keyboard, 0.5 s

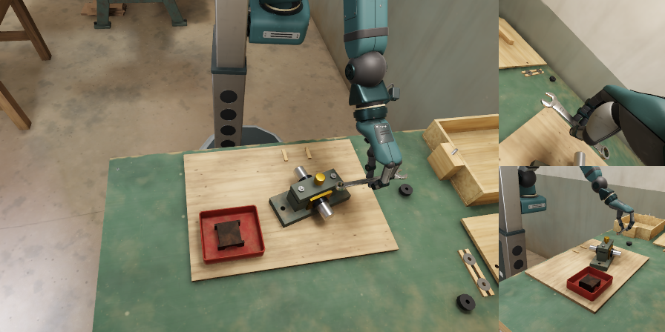R 314 565 370, 5 98 -20, 26 -21 -94, 8, tips 15 32 124, 21 55 125, 5 55 125. Base. Camera 725, 5 82 57, 100 -7 0

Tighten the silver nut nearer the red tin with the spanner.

> a93 f4 s7 i2 e4 j5 x8
